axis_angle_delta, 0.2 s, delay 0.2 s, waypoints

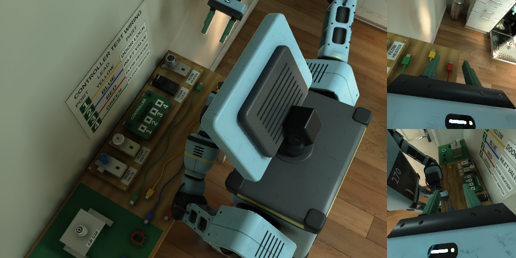R 395 -274 363, 0 85 -53, 100 0 0, 55. L 292 -247 94, 4 -80 -60, -100 -5 0, 55. Base. Camera 73 425 1421, 19 -34 -92, -87 -50 1

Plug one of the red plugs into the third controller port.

right position: 0.0 0.1 0.1; rotation: -0.49 0.39 -0.78 0.6
left position: -0.4 -1.3 -4.2; rotation: -0.33 0.92 0.21 0.6; gripper: 3.4
base: -0.1 0.0 0.0
